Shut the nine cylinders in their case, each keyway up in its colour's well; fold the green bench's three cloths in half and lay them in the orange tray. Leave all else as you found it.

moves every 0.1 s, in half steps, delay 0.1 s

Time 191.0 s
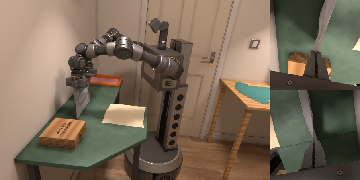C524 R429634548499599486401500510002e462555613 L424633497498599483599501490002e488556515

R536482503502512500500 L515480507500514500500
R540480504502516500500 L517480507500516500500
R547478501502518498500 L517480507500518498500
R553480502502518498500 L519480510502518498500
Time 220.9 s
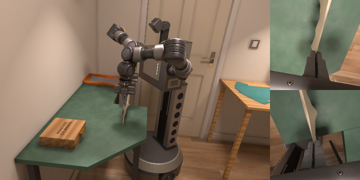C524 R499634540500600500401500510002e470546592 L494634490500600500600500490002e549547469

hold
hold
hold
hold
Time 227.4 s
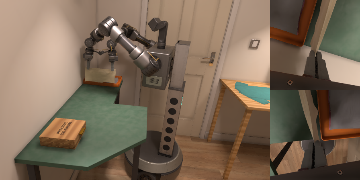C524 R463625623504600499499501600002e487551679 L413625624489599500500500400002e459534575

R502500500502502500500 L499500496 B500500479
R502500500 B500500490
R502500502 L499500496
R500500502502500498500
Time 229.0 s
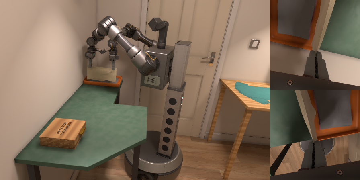C524 R464625631504600500506500600002e492550683 L414625634489599501494500400002e456534582

hold
hold
hold
hold
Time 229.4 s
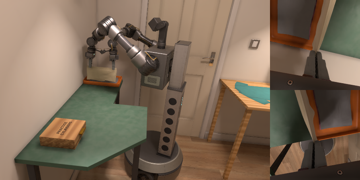C524 R464625631504600500506500600002e492550683 L414625634489599501494500400002e456534582

hold
hold
hold
hold
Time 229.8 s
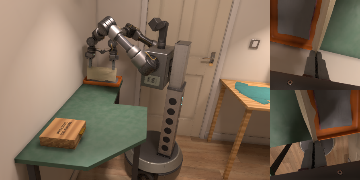C524 R464625631504600500506500600002e492550683 L414625634489599501494500400002e456534582

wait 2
R499500504 L499500504
R500500508 L500500510
R499500514 L499502516
R499502518500502502500 L498502520
R499502518 L498502520500502500500
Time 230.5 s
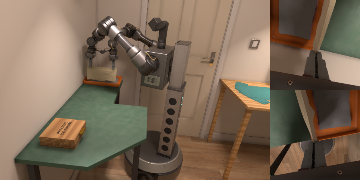C524 R464625633504600500506500600002e492550686 L414625636489599501494500400002e457535584

R499502516e505496517 L498502520
R499500514e504494511 L499502516
R500500510 L498502512
R501504506 L499504506
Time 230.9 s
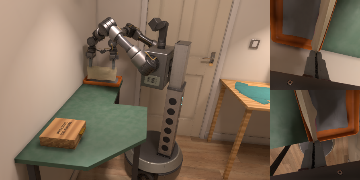C524 R464626635503600500507500600002e492550688 L414626639490599501493500400002e457536587

R501512504 L499512504
R499522504e491522506 L500520502
R500528502e487530506 L500528502
R499528504e488530508 L499530504
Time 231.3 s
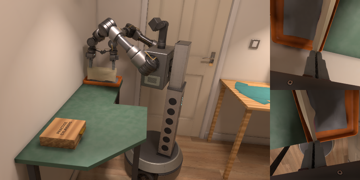C524 R464629637503600500507500600002e491553689 L414628640490599501493500400002e456538588

R499526506500500498500 L501528506
R500522510 L502522511
R502518513 L501516514
R503516519 L503516519
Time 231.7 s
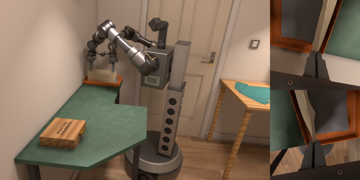C524 R463633638504600500507500600002e490557690 L414633641490599501493500400002e455541589

R501518525 L502520523
R503524527 L503522527
R505528529 L502526531
R504530531e497530536 L502528531
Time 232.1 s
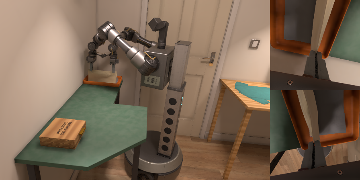C524 R464637642504600500507500600002e489559695 L414637645490599501493500400002e454544593

R504530533500502502500 L502530533
R504532533 L502532533
R504532533e507508530 L504532533
R504532531e509496526 L504532533
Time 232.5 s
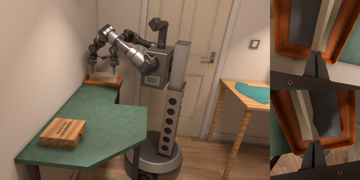C524 R465643648503600500508500600002e489565702 L415643652490599501493500400002e454549600

R504530531e510494524 L504532533
R504532531e510494524 L504532533
R504534533e510496524 L502532533
R504532533e508502524 L502532531
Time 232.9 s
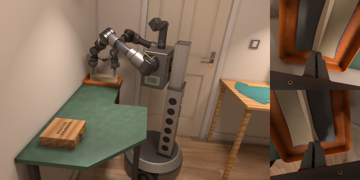C524 R465650655503600500508500600002e491564707 L415650659490599501493500400002e455557608

R504530531 L502530531
R503526529 L503528529
R503524527 L501524527
R502518523 L502518521
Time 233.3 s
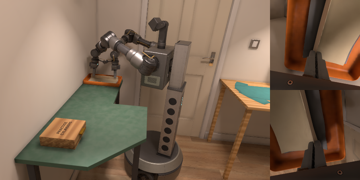C524 R466655661503600500508500600002e492566711 L416655664490599501493500400002e456562612

R501512516 L501512516
R502506509 L500506510
R502502502
L500500500
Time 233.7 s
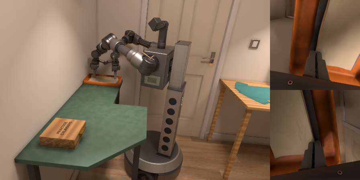C524 R466658664503600500508500600002e493568714 L416658668490599501493500400002e458566616

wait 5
R500500500
hold
hold
R500500500500500500512 L500500500500500500512
hold
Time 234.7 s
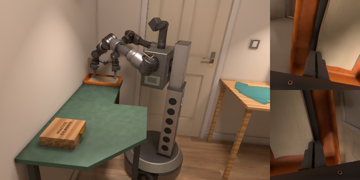C524 R466658664503600500508500600002e493568714 L416658668490599501493500400002e458566616

hold
hold
hold
hold
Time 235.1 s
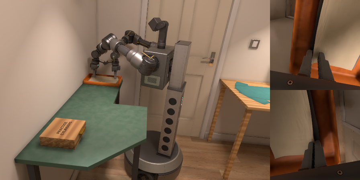C524 R466658664503600500507500600002e493568714 L416658668490599501493500400014e458566616

hold
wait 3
R500498500500500500513 L500498500500500500513
hold
R500496500500500500526 L500496500500500500526
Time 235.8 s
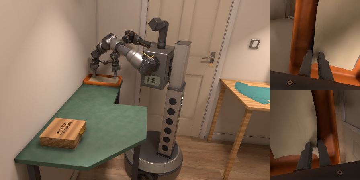C524 R466658664503600500508500600016e493568714 L416658668490599501493500400016e458566616

R500496500
L500496500
hold
hold
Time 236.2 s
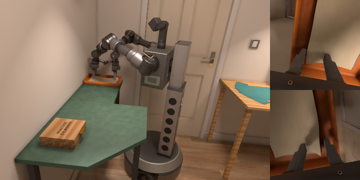C524 R466657664503600500508500600040e493568714 L416657668490599501493500400040e458565616

hold
R500486500499500504500 L500488500
R500472498501500506500 L500474498
R503454496501500506500 L503454496
R505444495e516450493 L505444493
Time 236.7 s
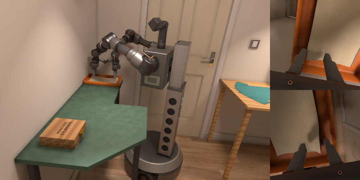C524 R466654664501600500508500600040e494566714 L416654668490599501493500400040e458564615

R506430489e515454495 L507430487
R508422481500498500540e512464492 L510424480500500500540
R512424478500492500540e515454487 L513422466500494498540
R516430479500484500540e524430478 L515428452501484496540
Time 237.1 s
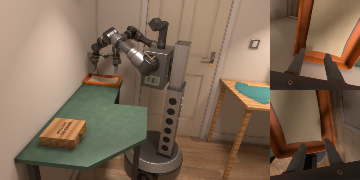C524 R467641662500600500507500600049e496558714 L417641665489599501493500400050e460554612

R518440481500474500534e531422477 L518438436499474496533
R519448483500468500500e528438483 L522450427499466494500
R519460487500464498500e521460488 L525460423500462492500
R514466488500462498500e516470491 L525468421501462492500
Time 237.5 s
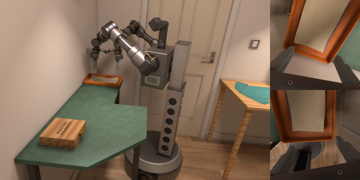C524 R471629658499600500489500599090e501545710 L421629652492600500511500401090e459543601

R513474484500462500500 L530474418501464492500
R514478478500464500500 L532478417501464494500
R518482471500468500500 L536482417501468494500
R519486465500472500500 L535484421501472494500
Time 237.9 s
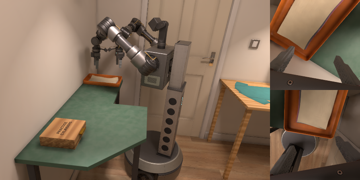C524 R474624655500600500465500594090e504540708 L427624637497600499536501407090e455536583

R518490461500478500500 L535490425501478494500e497480418
R518492457500484500500 L531492435501484496500
R518496459500490500500 L527496444500490498500
R517498465 L520496457
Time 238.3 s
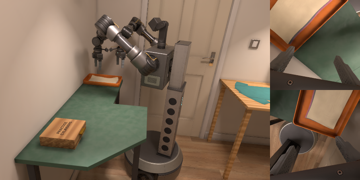C524 R477622647500600500452500588090e503538703 L433622623499600500548501412090e454532567

R510500480 L511500476
hold
hold
hold
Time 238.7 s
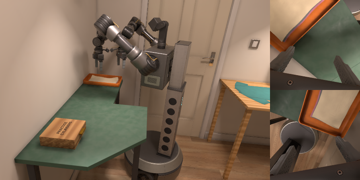C524 R479622643500600500451500587090e503537699 L435622618500600500549501413090e455531560

hold
hold
hold
hold
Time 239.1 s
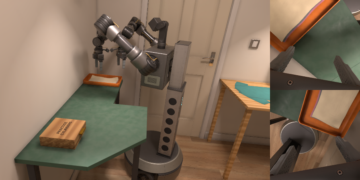C524 R479622643500600500451500587090e503537699 L435622618500600500549500413090e455531561

hold
hold
hold
hold
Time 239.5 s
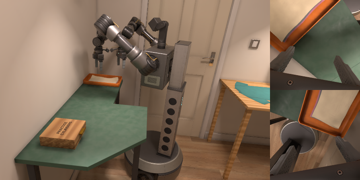C524 R479622643500600500451500587090e503537699 L435622618500600500549500413090e455531561

hold
hold
hold
hold
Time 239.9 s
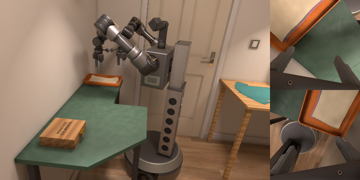C524 R479622643500600500451500587090e503537699 L435622618500600500549500413090e455531561

done
